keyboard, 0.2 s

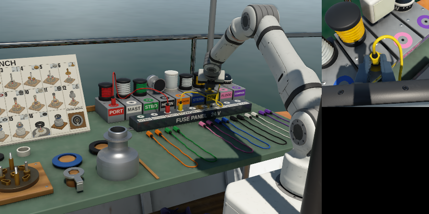R 237 488 1657, 9 68 73, 99 0 -12, 16. Camera 1429, 1 34 94, 100 -3 0

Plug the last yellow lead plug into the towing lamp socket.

> d1 f6 w1 x16
